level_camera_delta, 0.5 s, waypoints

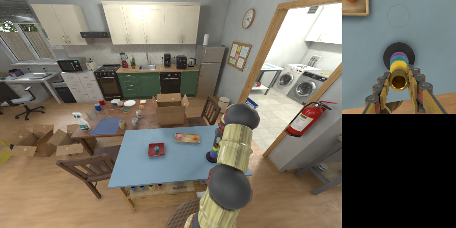R 395 805 614, 0 100 0, 100 0 -6, 30. Base. Camera 1000, 0 61 79, 100 0 0

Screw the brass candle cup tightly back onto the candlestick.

R501500499500521500515
